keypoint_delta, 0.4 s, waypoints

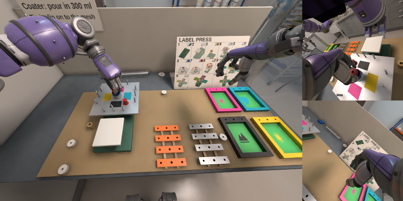R 285 235 316, 0 100 0, -30 0 96, 39, tips 15 20 124, 24 74 125, 6 73 125, -10 40 66. L -165 310 333, 0 100 1, -79 0 62, 22, tips 16 -29 124, 25 -65 126, 6 -67 126, -10 -43 56. Base. Head -2 50. Camera 464, 0 76 65, 100 0 0

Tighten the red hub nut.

R500501501500500499500500499t500500500i500499500m500500500r500500500 L502499502533500499467500497t497490497i499507498m500508497r500500500 B500500500 E500500
